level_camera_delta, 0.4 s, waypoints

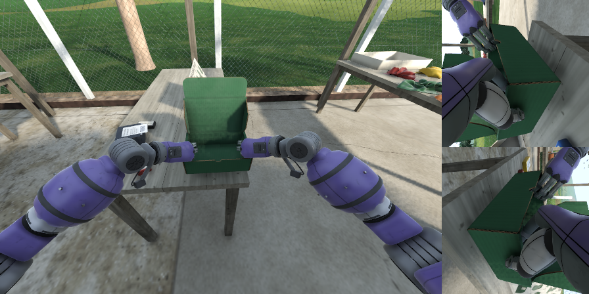R 100 399 408, -6 66 75, -100 0 -8, 3, tips 16 34 123, 21 52 125, 5 53 124, -12 52 121. L -129 400 391, -5 66 75, -100 0 -7, 3, tips 14 -36 124, 20 -54 125, 4 -54 124, -13 -55 121. Base. Head 0 43. Camera 1291, 0 68 73, 100 0 0

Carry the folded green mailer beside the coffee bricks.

R500548502500500500497t501537480i499482491m500487492r501493496 L500548502501500500497t505463480i499521489m501513492r501509495 B500500501
